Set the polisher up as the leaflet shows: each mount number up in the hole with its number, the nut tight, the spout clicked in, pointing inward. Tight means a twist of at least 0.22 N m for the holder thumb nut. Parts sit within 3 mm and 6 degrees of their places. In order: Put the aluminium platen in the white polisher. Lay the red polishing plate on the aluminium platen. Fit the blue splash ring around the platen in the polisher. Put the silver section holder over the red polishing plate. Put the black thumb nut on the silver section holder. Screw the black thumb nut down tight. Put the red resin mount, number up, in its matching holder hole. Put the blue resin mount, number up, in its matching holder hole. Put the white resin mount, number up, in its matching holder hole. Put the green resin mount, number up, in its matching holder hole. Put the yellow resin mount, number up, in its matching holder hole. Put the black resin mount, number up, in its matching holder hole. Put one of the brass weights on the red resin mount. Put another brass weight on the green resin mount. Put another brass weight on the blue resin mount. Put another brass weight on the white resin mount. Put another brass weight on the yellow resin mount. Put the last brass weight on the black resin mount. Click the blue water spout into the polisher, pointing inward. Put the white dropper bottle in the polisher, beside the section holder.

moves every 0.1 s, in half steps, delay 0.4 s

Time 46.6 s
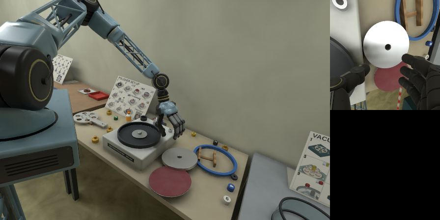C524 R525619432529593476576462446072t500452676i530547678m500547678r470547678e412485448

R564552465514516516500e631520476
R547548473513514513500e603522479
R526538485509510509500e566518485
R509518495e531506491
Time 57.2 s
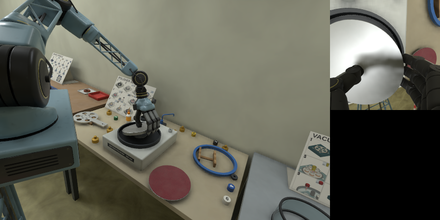C524 R489622445522596481572471437081t500443676i530543678m500548678r470543678e383486443

R507510493514500516500e574470500
R507512491516500518500e587468497
R507518491516500520500t500520498i500490499m500490499r500490499
R505516492516500518500t500507500i500497500m500497500r500497500
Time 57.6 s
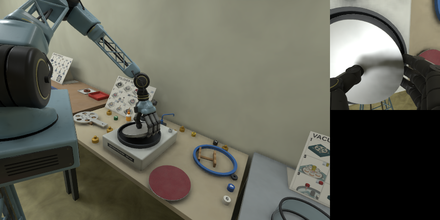C524 R490625444517598487574479436081t500443676i530543678m500548678r470543678e391481443

R505514494514500516500t500500501i500501500m500501500r500501500
R500510496t500500501
Rt500499500i500501500m500501500r500501500
R498504500500500500500r500501500
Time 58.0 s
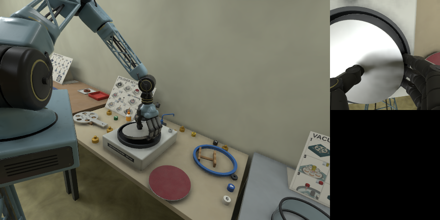C524 R491627443505600497575494435081t500443676i530544678m500548678r470544678e407474443

Rt500499500i500503500m500503500r500503500
Rt500498500
R498502500
R498500500
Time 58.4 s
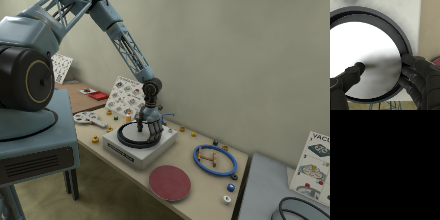C524 R491628443498600504575504434085t500441676i530545678m500549678r470545678e418471442

Rt500498500
R498498500
R498492500
R498482500i500501500m500501500r500501500
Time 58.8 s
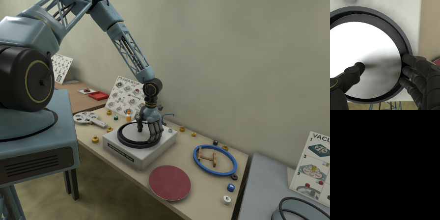C524 R491629443497600505575505434087t500441676i530547678m500551678r470547678e418471442

R500468498t500502500i500505500m500502500r500505500
R500458498t500503500i500506500r500506500e482474484
R500456498t500504500e480476484
R500464500
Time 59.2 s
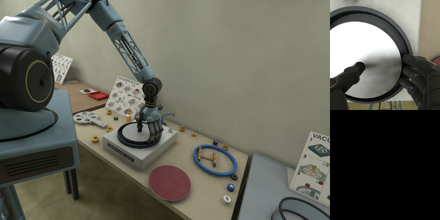C524 R491628443498600504575504434089t500439676i530547678m500552678r470547678e417471442

R500476500t500503500
hold
hold
hold
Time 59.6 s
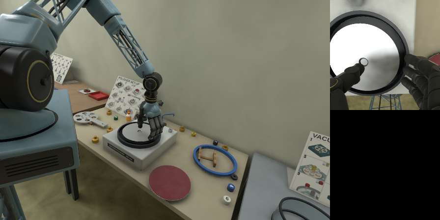C524 R491621443498600504575504434089t500441676i530552678m500553678r470552678e414466439

R515504488500502500500t500503500i500496500m500496500r500496500
R531510473500504502500t500507500i500493500m500493500r500493500
R553516456502504502500t500510500i500490500m500490500r500490500e561514511
R566520445502506502500t500512500i500488500m500489500r500488500e577520512
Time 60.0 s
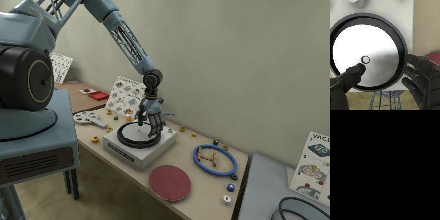C524 R491618443498600504575504434086t500444676i530553678m500553678r470553678e413464438

R576524434502508502500t500511500i500495500m500495500r500495500e589524512
R580526430502508502500t500505500i500495500m500495500r500495500e600528507
R582526429502508502500t500501500i500500501m500499500r500500501e600530503
R582526429502508502500t500505499i500496500m500496500r500496500e603532499
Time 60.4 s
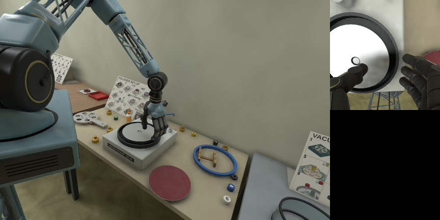C524 R500620435497600505573505432069t500452676i530544678m500544678r470544678e424466439

R582526429502508502500t500502500i500499500m500499500r500499500e603534495
R584526429502508502500t500504500i500498500m500498500r500498500e602536491
R582526429502508502500t500500501e600538485
R582526429502508502500t500499500e601540481
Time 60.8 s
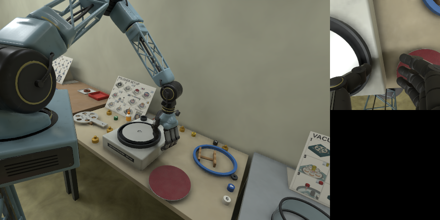C524 R516626421495600506569508428060t500457676i530540678m500540678r470540678e444472440

R582526431502508502500t500499500e599540477
R582526431502508502500e595542474
R576526434504508502500e590540470
R569522437e580536469
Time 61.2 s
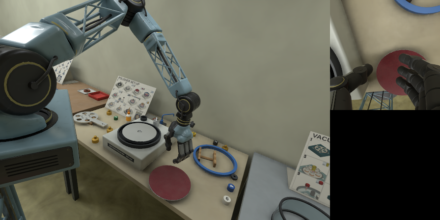C524 R531631409494600508566510425056t500460676i530538678m500539678r470538678e459478439

R556516450502506500500e561528475
R540512466
R520506484
R507502495
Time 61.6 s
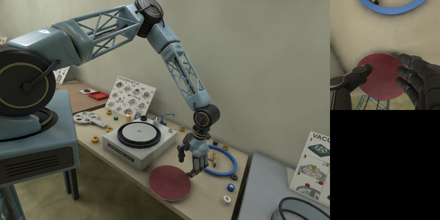C524 R548637394492599510561513422056t500459676i530538678m500539678r470538678e483488432

hold
hold
hold
R498526502500498500500
